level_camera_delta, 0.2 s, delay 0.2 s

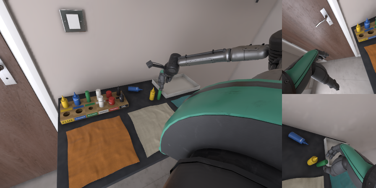R 152 421 597, 0 100 0, 8 0 100, 30, tips 15 24 125, 24 69 125, 6 69 125, -10 40 66, -22 39 59. L -358 330 128, 0 100 0, 77 0 -64, 96, tips 15 12 123, 21 -106 124, 4 -106 125, -13 -107 122, -28 -104 102. Base. Head -50 35. Camera 522, 5 63 77, 100 -8 0

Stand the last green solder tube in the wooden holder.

R500525500500500500499t500500500i500500500m500500500r500500500l500500500 L500500500
